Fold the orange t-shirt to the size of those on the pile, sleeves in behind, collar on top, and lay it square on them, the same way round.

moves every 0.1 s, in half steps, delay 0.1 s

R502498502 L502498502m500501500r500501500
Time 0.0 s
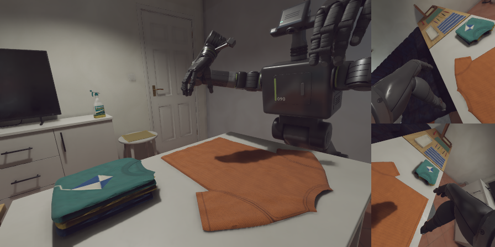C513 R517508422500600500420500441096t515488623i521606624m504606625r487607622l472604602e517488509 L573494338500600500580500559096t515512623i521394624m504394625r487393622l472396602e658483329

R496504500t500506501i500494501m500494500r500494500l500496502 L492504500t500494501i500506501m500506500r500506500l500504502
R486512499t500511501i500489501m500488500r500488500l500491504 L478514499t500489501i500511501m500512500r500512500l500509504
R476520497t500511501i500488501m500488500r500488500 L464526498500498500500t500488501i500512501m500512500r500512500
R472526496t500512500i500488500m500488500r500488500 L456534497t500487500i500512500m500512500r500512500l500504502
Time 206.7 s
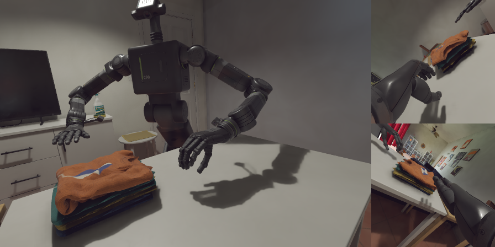C513 R397558401523586454538448423030t556604575i527643597m504653602r482644597l460623585e341507506 L504559364457585469577552537047t515484624i521422626m504422625r488422621l473420609e584513449

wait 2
R498500500 Lt504498501i500496500
Lt529483498i501481499m500488502r499495501l500499500
Lt549461486i503459491m500461500r498481501l497492498
Lt548441468i504450480m500440488r497458494l492476492
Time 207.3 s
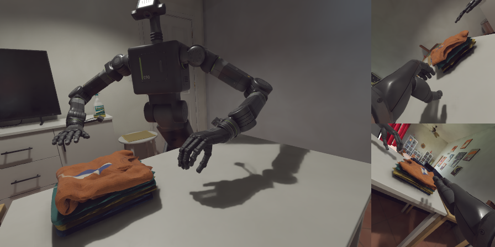C513 R397559400523586454538448423030t556604575i527643597m504653602r482644597l460623585e341507506 L504559364457585469577552537049t533476625i522410625m504415627r487418622l472419609e584513449

Lt520434456i504459477m501443476r496446480l490468485
Lt491447463i502479485m501465478r497457477l492471482
Lt484471479i501491492
Lt489490493i501494493m500495495r499491492l498492493
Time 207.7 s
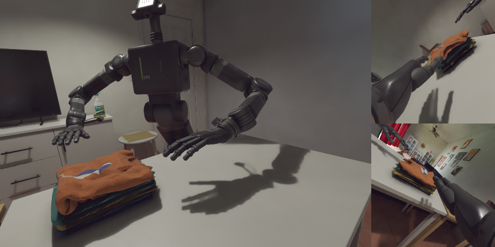C513 R397559400523586454538448423030t556604575i527643597m504653602r482644597l460623585e341507506 L504559364457585469577552537031t565403578i526362603m504350605r483361603l462384593e584513449

Lt494497499m500497497r499496496l498495494
L492496496m500498498
L479492489
L467486482502502500500l500499499
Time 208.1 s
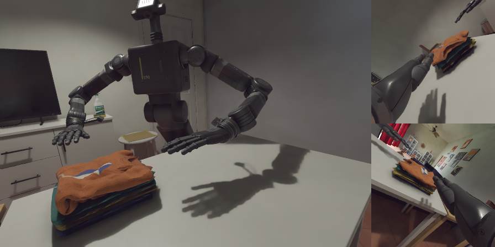C513 R397559400523586454538448423030t556604575i527643597m504653602r482644597l460623585e341507506 L503558364457585469577552537030t556397575i527357597m504346602r482355598l460378586e584513447

L457482477502504500500t500499499
L446480471502504502500
L436480468502504502500
L426480464502506502500
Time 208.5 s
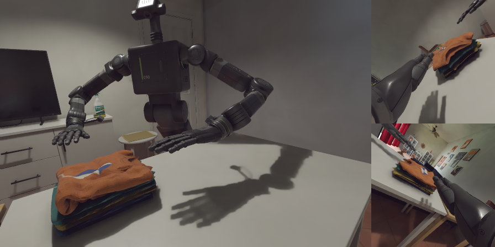C513 R397559400522586454538448423030t556604575i527643597m504653602r482644597l460623585e341507506 L496556359457585471578552536030t556396575i527357597m504346602r482355597l460377585e581513441

L420480461502506500500t501500500
L415484459502506500500
L413486457502506502500t499500500
L411490457502506502500t497499500e428516440
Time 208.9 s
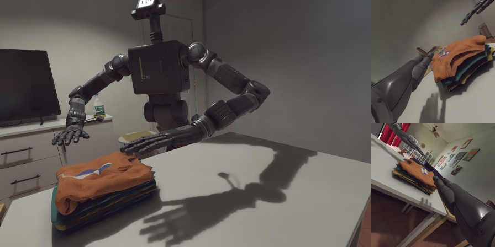C513 R397559400522586454538448423030t556604575i527643597m504653602r482644597l460623585e341507506 L479552351455586474579551534030t557397574i527357597m504346602r482355597l460377585e568518426

L413494459502506502500
L418498461502506500500t499499500
L424502464502506502500
L434506468502506502500
